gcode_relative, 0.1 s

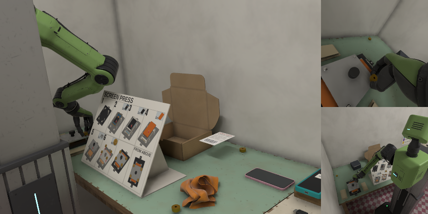R 256 -463 52, 0 0 -100, 19 -98 0, 17, tips 13 31 124, 24 63 125, 6 64 125, -10 41 61. Base. Camera -1016 350 528, 66 -70 -26, -74 -66 -10

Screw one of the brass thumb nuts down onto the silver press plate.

G91 G1 X-0.2 Y-0.4 Z-0.1 A0.5 B-0.2 C7.9 S2.7
M100 (thumb) 0.7 -5.5 1.8
M100 (index) 0.8 2.0 0.8
M100 (middle) 0.1 2.3 0.9
M100 (ring) 0.0 -0.1 2.4
